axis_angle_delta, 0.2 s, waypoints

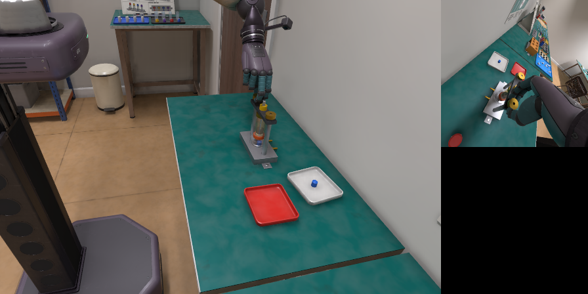R 589 -16 152, 0 2 -100, -4 -100 -2, 19, tips 15 29 124, 23 63 125, 6 64 125, -10 43 56, -22 42 51. Base. Camera 306 -677 485, 21 78 -59, 97 -23 5

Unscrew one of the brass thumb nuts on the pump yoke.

position: -0.2 0.0 0.0; rotation: -0.02 -0.01 1.00 37.5; gripper: 0.4; thumb: -0.3 1.5 -0.5; index: -0.1 -0.7 -0.2; middle: 0.0 -0.7 -0.2; ring: 0.0 0.0 0.0; little: 0.1 -0.1 0.0
base: 0.0 0.0 0.0
